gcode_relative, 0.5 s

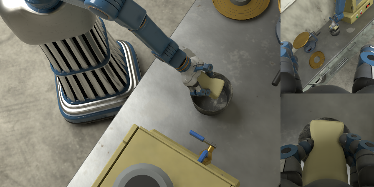R 523 -532 156, 56 -41 -72, -58 -81 0, 42, tips 0 -33 116, 15 30 117, -16 33 118. L 335 82 586, 29 -87 -39, -92 -14 -37, 115, tips 0 72 116, 15 -71 117, -15 -71 117. Camera 341 -1036 1465, -4 37 -93, 97 -20 -12

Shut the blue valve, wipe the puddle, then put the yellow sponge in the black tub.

T1 G91 G1 X18.4 Y-12.8 Z-59.2 A5.8 B7.7 C0.4 S26.5
T2 G91 G1 X-0.1 Y0.0 Z0.0
